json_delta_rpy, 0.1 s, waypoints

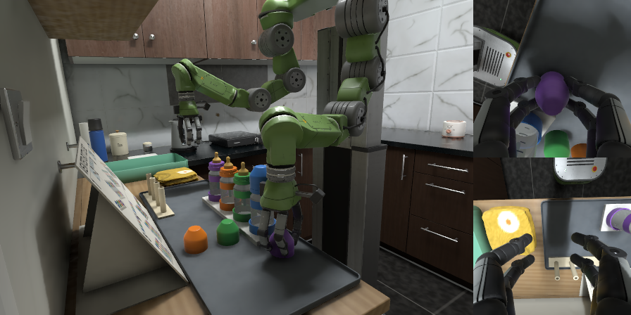R 457 -254 194, 1 0 -100, 1 100 0, 56, tips 19 -36 147, 18 36 147, -18 36 147, -18 -37 147. L 462 314 30, 0 0 -100, 90 44 0, 31, tips 19 23 145, 18 -24 145, -18 -24 145, -18 24 145. Base. Camera 804 759 354, -46 -86 -22, -87 48 -5

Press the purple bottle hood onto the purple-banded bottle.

{"right": {"position": {"x": -0.5, "y": 0.2, "z": -0.3}, "rotation": {"roll": 0.1, "pitch": 0.0, "yaw": 0.0}, "thumb": {"thumb_x": 0.0, "thumb_y": -0.3, "thumb_z": 0.5}, "index": {"index_x": 0.0, "index_y": 0.0, "index_z": 0.1}, "middle": {"middle_x": 0.0, "middle_y": 0.1, "middle_z": 0.5}, "ring": {"ring_x": 0.0, "ring_y": -0.3, "ring_z": 0.0}}, "left": {"position": {"x": 0.0, "y": 0.1, "z": 26.3}, "grip": 0.13, "thumb": {"thumb_x": 0.0, "thumb_y": -16.0, "thumb_z": -5.5}, "index": {"index_x": 0.0, "index_y": 24.2, "index_z": -9.4}, "middle": {"middle_x": 0.0, "middle_y": 24.1, "middle_z": -8.5}, "ring": {"ring_x": 0.0, "ring_y": -25.0, "ring_z": -9.6}}, "base": {"forward": 0.7, "left": -0.1, "turn_left": 0.0}}
